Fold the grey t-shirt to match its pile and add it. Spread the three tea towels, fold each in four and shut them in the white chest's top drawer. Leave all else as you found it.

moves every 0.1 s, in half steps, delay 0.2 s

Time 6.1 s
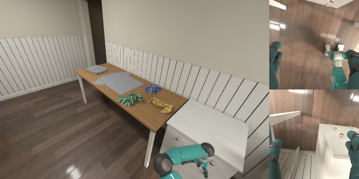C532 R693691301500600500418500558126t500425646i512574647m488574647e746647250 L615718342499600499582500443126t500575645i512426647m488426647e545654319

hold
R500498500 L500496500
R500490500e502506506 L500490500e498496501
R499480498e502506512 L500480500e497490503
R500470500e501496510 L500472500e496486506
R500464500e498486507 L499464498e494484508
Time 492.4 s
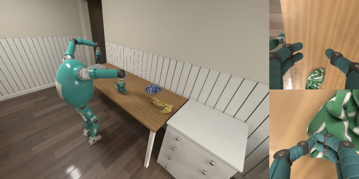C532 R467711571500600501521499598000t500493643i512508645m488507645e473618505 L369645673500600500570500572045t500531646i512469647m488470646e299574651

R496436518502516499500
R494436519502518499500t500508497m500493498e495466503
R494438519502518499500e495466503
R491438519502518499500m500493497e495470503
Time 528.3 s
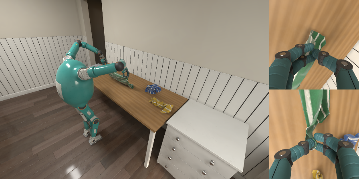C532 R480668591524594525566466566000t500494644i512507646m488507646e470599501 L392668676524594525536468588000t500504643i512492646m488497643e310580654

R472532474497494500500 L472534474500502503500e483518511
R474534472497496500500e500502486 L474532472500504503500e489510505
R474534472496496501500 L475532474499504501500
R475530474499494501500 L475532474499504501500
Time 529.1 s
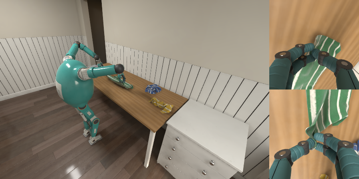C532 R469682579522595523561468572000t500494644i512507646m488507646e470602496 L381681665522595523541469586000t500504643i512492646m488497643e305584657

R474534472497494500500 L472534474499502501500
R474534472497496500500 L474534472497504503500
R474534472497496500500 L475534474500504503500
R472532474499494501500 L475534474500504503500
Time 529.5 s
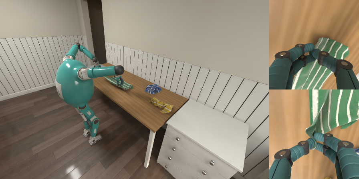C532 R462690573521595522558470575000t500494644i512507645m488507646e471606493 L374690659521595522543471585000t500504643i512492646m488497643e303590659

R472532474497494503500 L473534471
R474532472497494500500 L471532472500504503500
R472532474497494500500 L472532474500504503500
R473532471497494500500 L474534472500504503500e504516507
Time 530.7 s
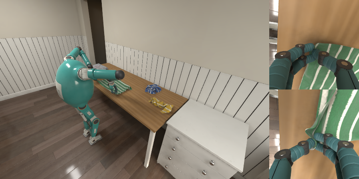C532 R445711555518596519548474584000t500494644i512507646m488507646e472616491 L357711641518597519553474581000t500504643i512492646m488497643e301605664

R493508493500498500500 L493508493
R499502499500498500500
hold
R500500500
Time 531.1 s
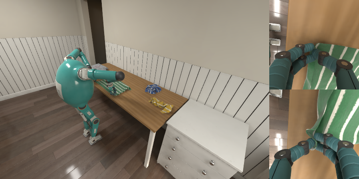C532 R442713553518597519547475585000t500494644i512507646m488507646e472618491 L355713638518596519554474580000t500504643i512492646m488497643e300608664

hold
hold
R500500497
R500498497 L499498499
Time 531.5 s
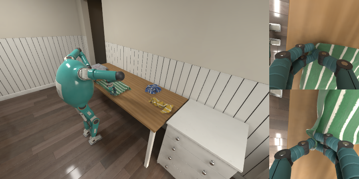C532 R442713553518597519546475585000t500494644i512507646m488507646e472618491 L355713638518596519554474580000t500504643i512492646m488497643e300608664

hold
hold
hold
hold
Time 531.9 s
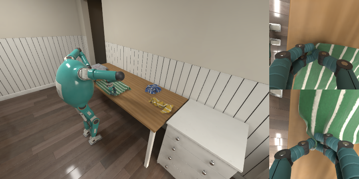C532 R442713553518597519546475585000t500494644i512507646m488507646e472618490 L354713638518596519554474580000t500504643i512492646m488497643e300608664

E500507
E500529
E500560
E500586
E500595
E500581
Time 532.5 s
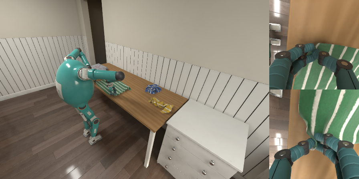C532 R443713553518597519546475585000t500494644i512507646m488507646e472618490 L354713638518596519554474580000t500504643i512492646m488497643e300608664

E500551
hold
hold
hold
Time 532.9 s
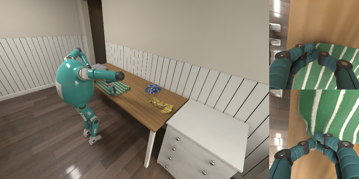C532 R442713553518597519546475585000t500494644i512507646m488507646e472618490 L354713638518596519554474580000t500504643i512492646m488497643e300608664

hold
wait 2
R505492506 L505492506
R512484513 L514482512500502500500
R519474520501498499500 L521472519
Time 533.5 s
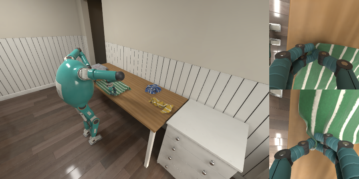C532 R443713553518597519546475585000t500494644i512507646m488507646e472617490 L354713638518597519554474580000t500504643i512492646m488497643e300607664

R523468525 L523468522501502501500
R526464528500498497500 L528464526503504500500
R527462529 L529462528e503466492
R529460531501498499500 L529460528501504499500e502464490
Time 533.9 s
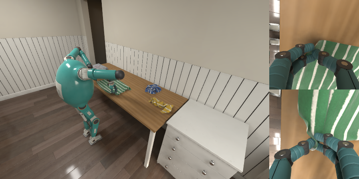C532 R446708556518596520545474585000t500494644i512507646m488507646e472614490 L358708642518596519555474580000t500504643i512492646m488497643e300603663

R529460531501498499500 L530460529501504499500
R527460529 L530460529503504500500
R529460531500498497500 L529458531503504500500
R529460531500496497500 L527458529503504500500
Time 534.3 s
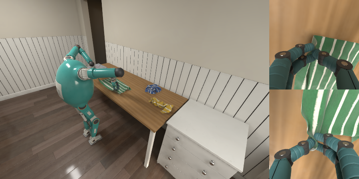C532 R452699563519596520544473586000t500494644i512507646m488507646e471609491 L365699648520596520557472577000t500504643i512492646m488497643e300596661

R527462529 L527460529501504499500
R529460528501498499500e496476507 L530460529501504499500
R530460529503498497500 L530460529503504500500
R529460528502498496500 L527460529503504500500e509478492
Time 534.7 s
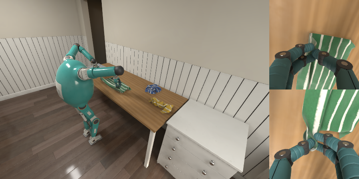C532 R459689570520596521542473587000t500494644i512507646m488507646e470603493 L372689655520596521560471575000t500504643i512492646m488497643e300590659

R527460529500498497500 L527460529504504499500e506478492
R529458531501498499500 L527458529504504499500
R527460529503496497500 L527458529504504499500
R529462528 L529460528503504497500
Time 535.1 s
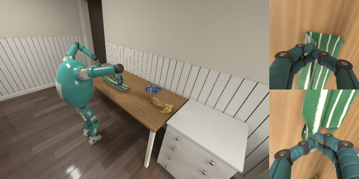C532 R466680577522595522540471587000t500494644i512507646m488507646e470599495 L378680662522595523562469572000t500504643i512492646m488497643e302586658

R530458529502498496500 L530460529503504497500
R527458529502498496500 L529460531503504500500
R527460529503498497500 L527460529503504500500
R527460529503498497500 L527458529504504499500
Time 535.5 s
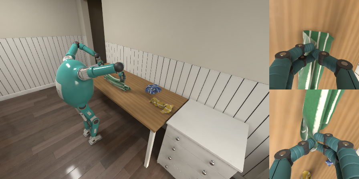C532 R471673582523594524537469587000t500494644i512507646m488507646e469598496 L384673667523594524563467570000t500504643i512492646m488497643e303585657

R528460526502498496500 L527458529504504499500
R529458528502498496500 L527458529504504499500e514488495
R527460529e497484520 L527460529504504499500e516488493
R529460528501498499500 L527460529504504499500e516492496
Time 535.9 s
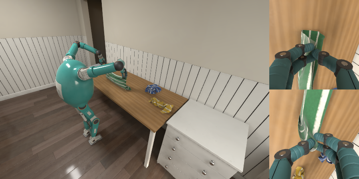C532 R478663589525593526535466587000t500494644i512507646m488507646e469595501 L390663674524594525566465567000t500504643i512492646m488497643e306582656

R529456528502496496500 L527456529503504497500e514492495
R526458528502496496500 L528458526504504499500
R526456528 L528458526504504499500
R528460526501500499500 L525460526503504500500
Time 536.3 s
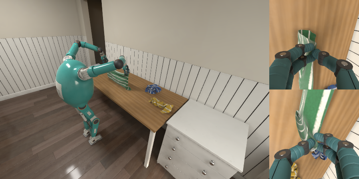C532 R484654596526593527532465588000t500494644i512507646m488507646e468592505 L397654681526593527567462564000t500504643i512492646m488497643e310580655

R526458528503498497500 L526458528503504500500
R526454528502498496500 L526454528504504499500
R525456526502498496500 L525456526504504499500
R526456528502498496500 L523456528504504499500
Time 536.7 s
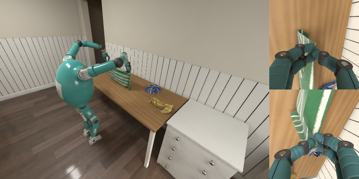C532 R489646601527592529531464588000t500494644i512507646m488507646e467591509 L402646686527592528569461561000t500504643i512492646m488497643e313580654

R528456526502498496500 L526458528504504499500
R526458528 L526458528504504499500
R528458526503498497500 L526460528
R527458529 L527460529504504499500
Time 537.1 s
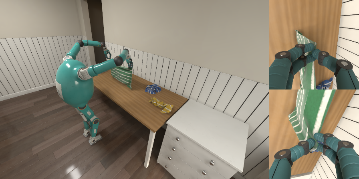C532 R496635608529591530529462588000t500494644i512507646m488507646e465589517 L408635693529591530571459558000t500504643i512492646m488497643e320580653

R527460529502498496500 L529460531504504499500
R529464528502498496500e483488541 L529462531504504499500
R530464529503496494500 L529464531506504497500
R532462531504496493500 L530464532509506497500
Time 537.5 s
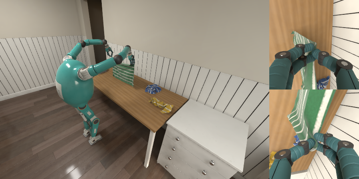C532 R501627613530590531527460588000t500494644i512507646m488507646e464588523 L413627698530590531572457555000t500504643i512492646m488497643e327580652

R532468531502496493500 L530468532507506499500
R530470529502496493500 L529472531506504497500
R526474528503498494500 L525474526506504497500
R521478522503498494500 L518478522
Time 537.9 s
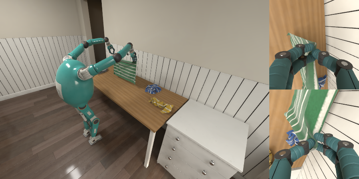C532 R508619621533588534522458588000t500494644i512507646m488507646e458587536 L421619706533588534574454549000t500504643i512492646m488497643e340583648

R514484515 L512486516504502499500
R508492506 L508494509
hold
hold
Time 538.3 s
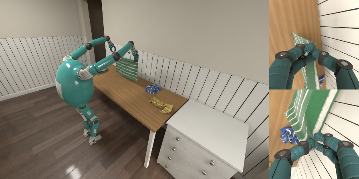C532 R512615625535587536520456588000t500494644i512507646m488507646e454588543 L425615710535587536574451546000t500504643i512492646m488497643e349586644

hold
hold
hold
R501502501
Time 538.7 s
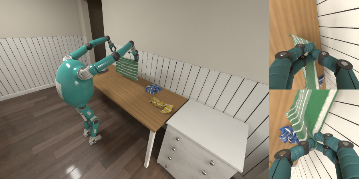C532 R513614625535586536520456588000t500494644i512507646m488507646e454587543 L425615710535587536574451546000t500504643i512492646m488497643e349586644

R501504501 L500502503
hold
L501502501
hold
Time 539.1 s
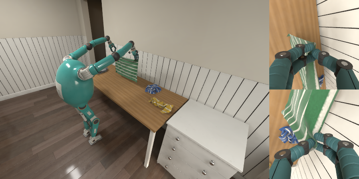C532 R513615625535586536520456588000t500494644i512507646m488507646e454588544 L425615711535587536574451546000t500504643i512492646m488497643e349586644

R500500500
hold
L500500500
hold
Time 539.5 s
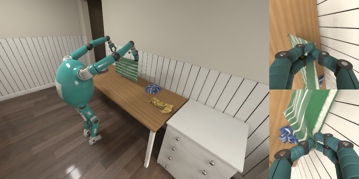C532 R513615625535586536520456588000t500494644i512507646m488507646e454588544 L425615711535587536574451546000t500504643i512492646m488497643e350587644

hold
hold
hold
hold
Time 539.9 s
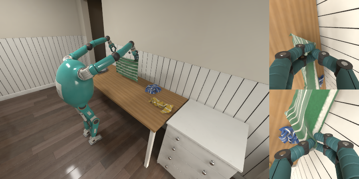C532 R513615625535586536520456588000t500494644i512507646m488507646e454588544 L425615711535587536574451546000t500504643i512492646m488497643e350587643

hold
hold
hold
hold
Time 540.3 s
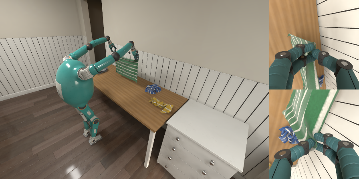C532 R513615625535586536520456588000t500494644i512507646m488507646e454588544 L425615711535587536574451546000t500504643i512492646m488497643e350587643

hold
hold
hold
hold
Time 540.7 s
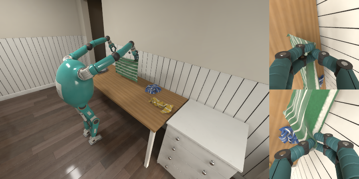C532 R513615625535586536520456588000t500494644i512507646m488507646e454588544 L425615711535587536574451546000t500504643i512492646m488497643e350587643

hold
hold
hold
hold
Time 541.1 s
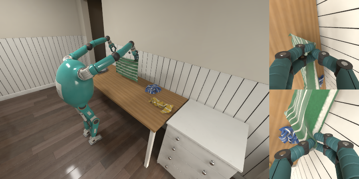C532 R513615625535586536520456588000t500494644i512507646m488507646e454588544 L425615711535587536574451546000t500504643i512492646m488497643e350587643

hold
hold
hold
hold
